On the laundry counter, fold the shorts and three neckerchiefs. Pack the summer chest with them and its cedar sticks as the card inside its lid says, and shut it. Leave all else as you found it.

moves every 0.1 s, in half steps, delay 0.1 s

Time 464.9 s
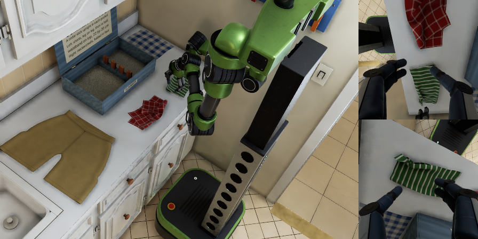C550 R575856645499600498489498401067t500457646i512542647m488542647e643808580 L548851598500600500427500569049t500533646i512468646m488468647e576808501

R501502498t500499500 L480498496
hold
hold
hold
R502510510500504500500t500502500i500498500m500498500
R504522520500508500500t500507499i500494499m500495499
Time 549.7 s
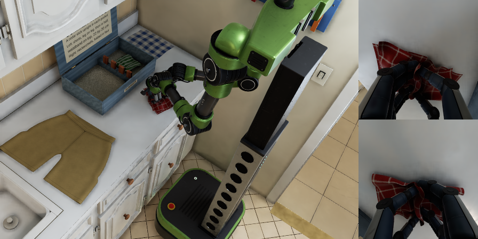C550 R543881607499600496563497422000t500493642i512507644m488509644e638808581 L528880595509599506433502575000t500506642i512493644m488493644e572808503

R503480500 L503482497m500513495
R501468498 L501470498t500486493
R501462498 L501462498i500511495
R501458498 L500458497t500485492m500513494
R503458500 L498458499
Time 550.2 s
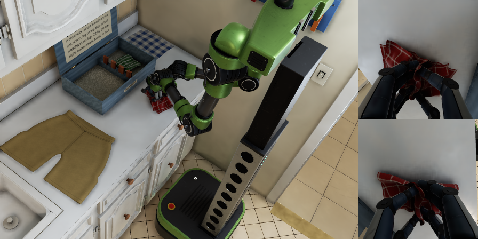C550 R543874607499600496563497422000t500493642i512507644m488509644e639808581 L528875595509599506433502575000t500506642i512493644m488493645e573808502

R503458500 L500458500498498499500
R503458500 L500458500
R500458500 L501458498
R500456500 L501458498
R501456498 L501458498
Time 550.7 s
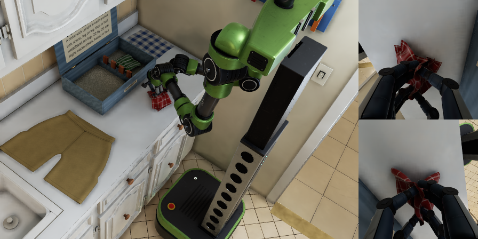C550 R543865607499600496563497422000t500493642i512507644m488509644e639808581 L528865595510599506433503574000t500506642i512493644m488493645e573808502

R503456500 L500458500
R503458500 L500458500
R503460500 L501462498
R501468498 L500468497
R501478498 L500478497
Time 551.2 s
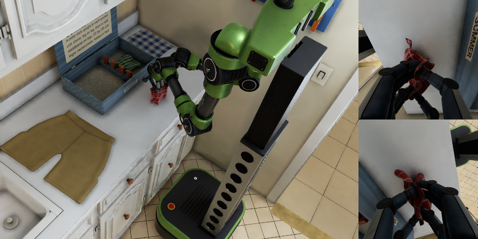C550 R543855607499600496563497422000t500493642i512507644m488509644e639808581 L528855595510599505433503574000t500506642i512493644m488493645e573808502

hold
hold
L501500498
hold
hold
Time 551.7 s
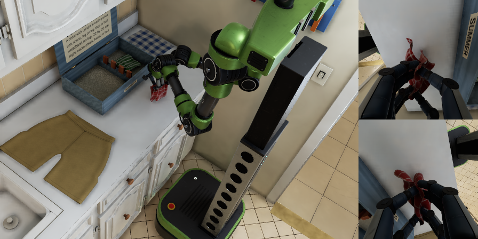C550 R543853607500600496563497422000t500493642i512507644m488509644e639808581 L528853595510599505433503574000t500506642i512493644m488493645e572808502

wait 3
R502500501 L500502500
R496500507 L496500505
R489498512 L489500512
R480496523 L482498521
R474494530 L473496527
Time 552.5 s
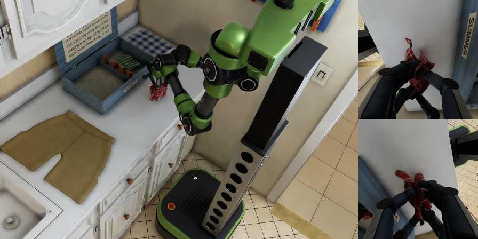C550 R542853608500600496563497422000t500493642i512507644m488509644e636808582 L527853596510599505433503574000t500506642i512493644m488493645e571807504

R470494535 L470494532
R470496535 L472496532
R476496530 L476496527
R483498522 L483498520
R492502509 L493502508
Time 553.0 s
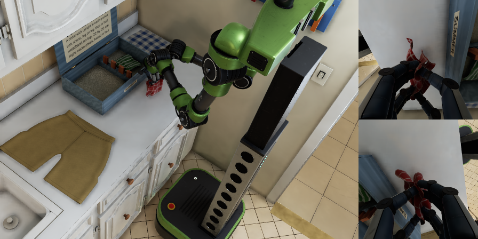C550 R535852615500600496563497422000t500493642i512507644m488509644e629807584 L521852603510599505433503574000t500506642i512493644m488493645e567806512

R501510498 L503510497
R511518488 L511518488499500502500
R517524483 L516526482
R519526482 L518528479
R520528480 L520528477
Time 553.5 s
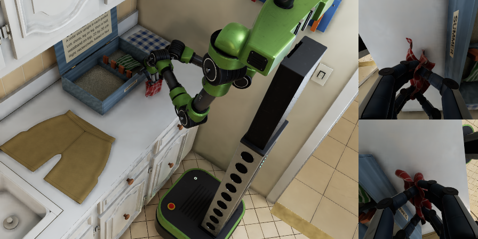C550 R536854614500600496563497422000t500493642i512507644m488509644e631808583 L522855602510599505433503574000t500506642i512493644m488493645e568806510

R520528477502498501500 L521526476503498500500
R521526476502496501500 L521526476
R523524477502496501500 L522526474503498500500
R523524477502496501500 L522524474503496500500
R524522476 L524524473
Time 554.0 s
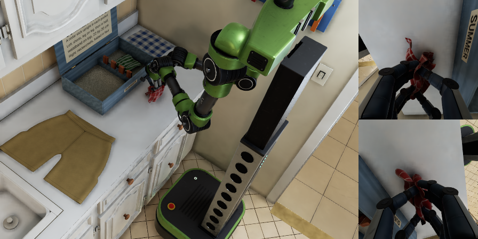C550 R540860610499600497564498423000t500493642i512507644m488509644e637808581 L526860597510599506432502573000t500506642i512493644m488493645e572808503

R524522476500498503500 L524522473503496503500
R522520474500498503500 L524520473
R524518473 L524518473
R525516471 L525516471
R527514473t500514493 L525514471
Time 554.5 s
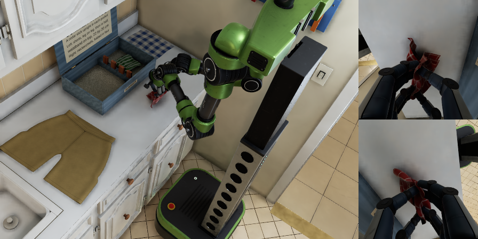C550 R545864604498600497565499424000t500493642i512507644m488509644e644808580 L531864592509599508430500572000t500506642i512493644m488493645e576808496

R528512471 L525512471
R528512471 L526514470
R528514471i500488495 L525514471
R527514473 L525516471
R525516474 L524516473
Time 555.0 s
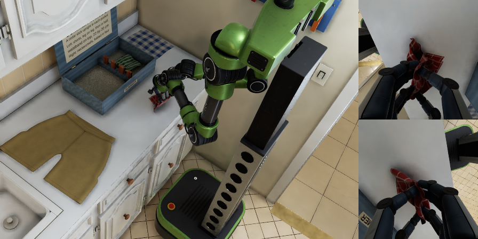C550 R551867598498600497565500424000t500493642i512507644m488509644e650808580 L537867586509599508430500572000t500506642i512493644m488493645e579808489

R522518474 L524520473
R521524476 L522522474
R520526477 L521526476
R517522480 L517522480
R515518486 L513520485
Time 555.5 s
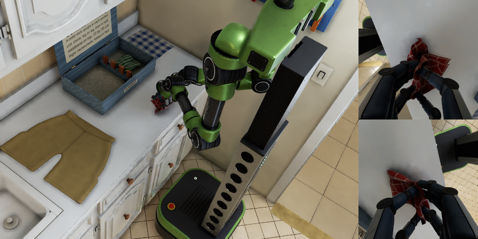C550 R555871593498600497565500424000t500493642i512507644m488509644e654808580 L542871580509599508430500572000t500505642i512493644m488493645e581808483

R509512492
hold
hold
hold
R499492502505500504500 L499492502505500504500
R499482504509498508500 L497482503508500507500
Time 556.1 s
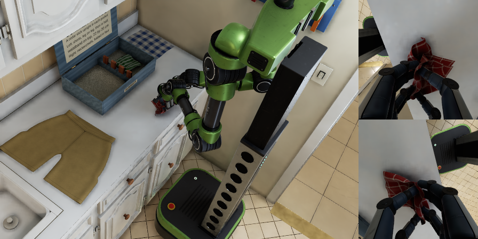C550 R557873591498600497565500424000t500493642i512507644m488509644e655808581 L543873579509599508430500572000t500506642i512493644m488493645e582808482

R495468509515498513500 L495468509514500512500
R494458513518498516500 L494460513518500516500
R490454518521498518500 L491456516521500518500
R490454521521498518500 L490454521521500521500
R487458524521498518500 L487458524520500520500
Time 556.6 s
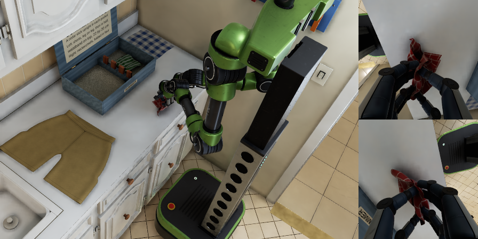C550 R555865594487599509566516426000t500493642i512507644m488509644e660807582 L541865582498598520431485571000t500505642i512493644m488493645e583807477

R486462525520500517500 L485460527518500519500
R485464529518500516500 L485462529518500516500
R482464532518500516500m500487495 L484464531517500514500
R482464535517500514500 L482466535517500514500
R480466538517500514500 L480468538515500516500
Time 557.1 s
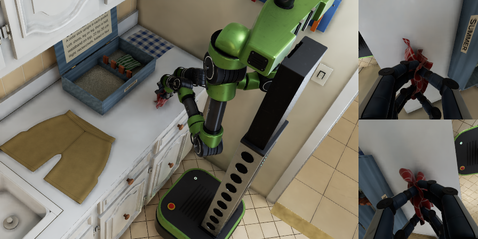C550 R551856601475594523563534430000t500493642i512507644m488508645e662807582 L538856588486593533434467568000t500505642i512493644m488493645e583807476

R480470541517500514500t500515492m500487494 L480472541515500516500
R480476541517500514500 L477476541514500515500
R479482543514500512500 L477482541514500512500
R477488541511500509500 L477488541511500509500
R475492544 L474492541
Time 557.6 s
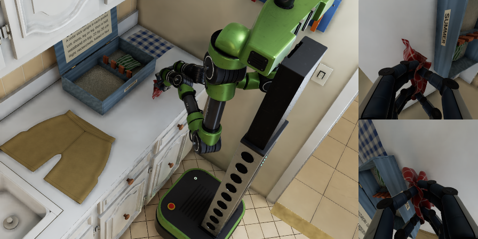C550 R546850610466588533559547435000t500493642i512507644m488508645e661807580 L532850598476587542439453563000t500505642i512493644m488493645e581808481

R475494544 L473494543
R473496546 L470494546502500501500
R472498544 L472498544
R476498540 L476500537
R482498530 L481500528
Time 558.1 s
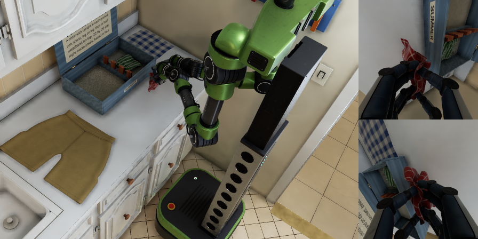C550 R540848620465587535558549436000t500493642i512507644m488508645e655808579 L526848608475586544440450562000t500505642i512493644m488493645e578808491

R490500518 L488500516
hold
hold
hold
hold
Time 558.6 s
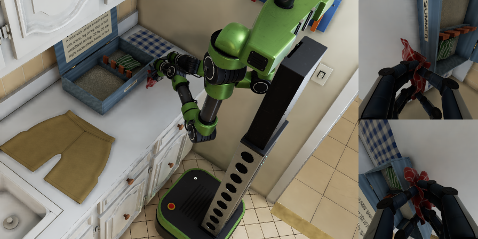C550 R538848623465587535558550436000t500493642i512507644m488508645e653808579 L524848611475586544440450562000t500505642i512493644m488493645e577808494

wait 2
R503508497 L501508498
R504516495 L503516497
R504526493 L504528493
R505534491 L506534490
R508536488 L506536487
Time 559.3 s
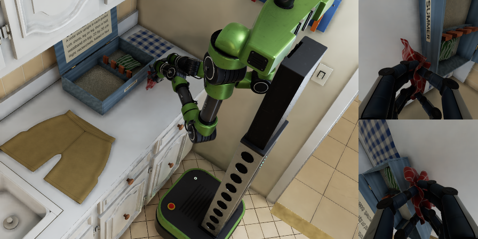C550 R538852622465587535558550436000t500493642i512507644m488508645e653808579 L525852610475586544440450562000t500505642i512493644m488493645e577808493

R510536485 L508534485
R510532482 L510532482
R511530481 L511530478
R513526476 L513528476
R514524475 L514524475
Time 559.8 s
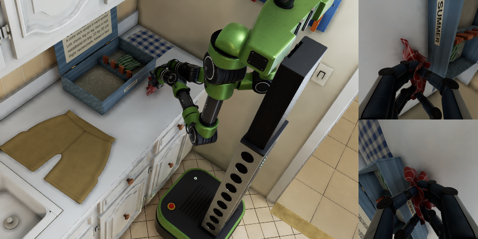C550 R540858619465587535558550436000t500493642i512507644m488508645e655808579 L527859606475586544440450562000t500505642i512493644m488493645e579808489

R515522471 L515524471
R518522470 L518522468
R519520469 L518520468
R521520467 L518518468
R519518469498500499500 L518518468497500497500
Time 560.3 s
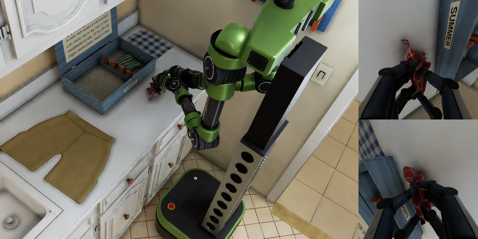C550 R544863612464587535558550436000t500493642i512507644m488508645e659807580 L530863600475586544440450562000t500505642i512493644m488493645e580808483

R518516468495500496500 L518518468495500496500
R518514470494500495500 L518516468494500495500
R519514469492500493500 L519514469494500495500
R519514469492500493500 L519514469492500493500
R519514469492500493500 L519514469492500493500
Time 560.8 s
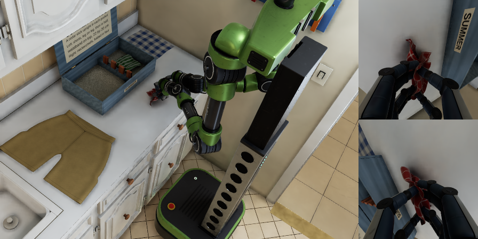C550 R548866605468589531560545434000t500493642i512507644m488508645e661807582 L534866593478589541438455564000t500505642i512493644m488493645e582807478

R521514470492500493500 L519514469492500493500
R521516473492500493500 L519516472492500493500
R521518473489500491500 L520518475489500491500
R520518475488500489500 L520520475488500489500
R520520475486500488500 L520520475486500488500
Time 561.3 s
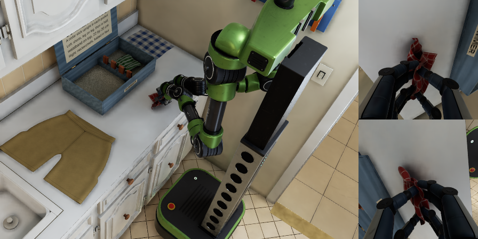C550 R552869599473593525562537431000t500493642i512507644m488508645e662807583 L539869587484592534435464567000t500505642i512493644m488493645e583807475

R518522476485500487500 L518522476488500487500
R517520480488500489500 L516520479489500488500
R513516485491500492500 L513516485491500489500
R508510491494500495500 L508510491494500495500
hold
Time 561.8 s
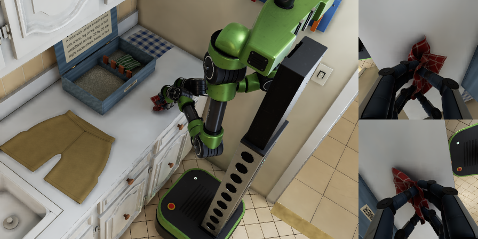C550 R556873595480596518565526428000t500493642i512507644m488508645e662807583 L542873582491596527433474569000t500505642i512493644m488493645e583807474

L501502498
hold
hold
R503504497497500497500 L503504497495498496500
R504506495492500493500 L504508495491498492500
R508512494485500487500 L505512494485496487500
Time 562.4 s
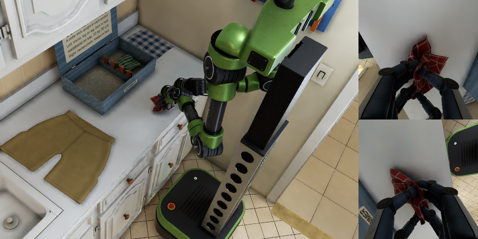C550 R556873594482597515565523428000t500493642i512507644m488508645e661807582 L542873582493597525432477569000t500505642i512493644m488493645e583807475

R508514494480500483500 L508516491483496483500
R508514494482500484500 L508514491483496483500
R507512492485500487500 L507512492486496485500
R508508494t500510496i500493497m500492497 L505508494491498492500t500491495i500506497m500508496
R507504495t500498501i500503501m500501500 L505504494t500502501i500498501m500499500
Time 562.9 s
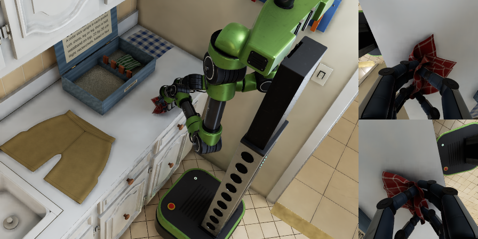C550 R558876593492600503567508426000t500493642i512507644m488508645e659807581 L544876580503599514428492569000t500506642i512493644m488493645e582808479

R507502495498500499500t500489503i500510502m500509501 L507502495498500499500t500513503i500490502m500490502
R508502494t500489503i500510502m500508501 L509502492i500490502m500491502
R511502491t500486503i500512502m500511502 L511502491t500515503i500488502m500488502
R513502488t500494501i500506501m500506501 L513502488t500506501i500494501m500494501
R516500485t500495500i500505500m500505500 L515502486t500504500i500495500m500495500
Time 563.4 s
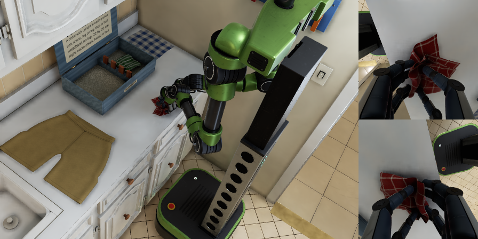C550 R560876591493600503567507426022t500479646i512519647m488519647e660807581 L546876579504599514428493569022t500521645i512481646m488481647e582807478

R517500483i500503500m500503500 L516502485t500503500i500497500m500497500
R516496485t500498500 L516496485m500497500
R513490488t500498500i500502500m500503500 L515488486i500497500m500497500
R511476491i500502500m500502500 L512474489
R505462494 L507462492t500501500
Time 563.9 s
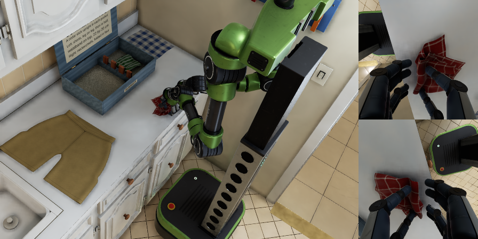C550 R563874588493600503567507426028t500477645i512522647m488522646e663806583 L549874576504599514428493569029t500523645i512478646m488477647e583807474

R497466500 L495466496497498500500
R488476508500498497500t500499500i500501500m500501500 L486476495496496499500t500502500i500499500m500499500
R476484516498498496500 L470484492493492499500t500501500
R465484522497496495500t500499500 L460484489492490501500t500501500m500499500
R460482524497496495500 L454482489490490502500
